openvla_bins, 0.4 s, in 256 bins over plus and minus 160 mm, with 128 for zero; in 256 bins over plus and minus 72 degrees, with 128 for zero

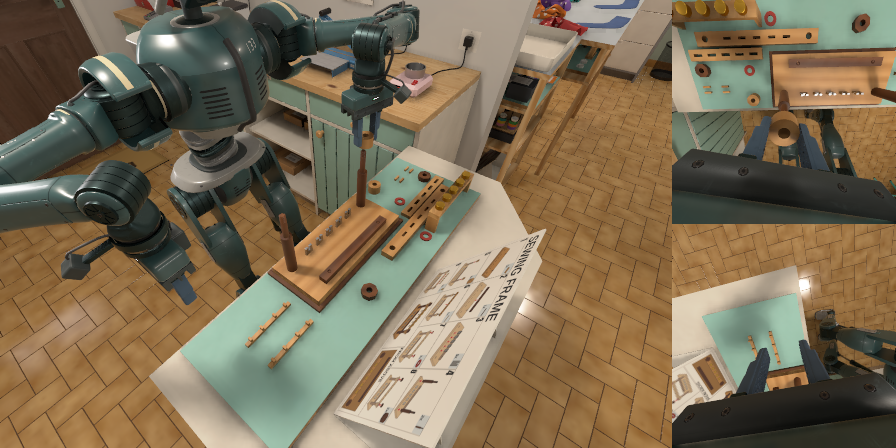R -258 105 547, 2 68 74, -78 -46 44, 42. L 70 -205 788, 1 68 74, -81 44 -39, 36. Base. Camera 712, -2 -68 -74

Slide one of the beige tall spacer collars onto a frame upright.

128 128 128 128 128 128 97 126 132 135 128 129 128 3 128 128 128
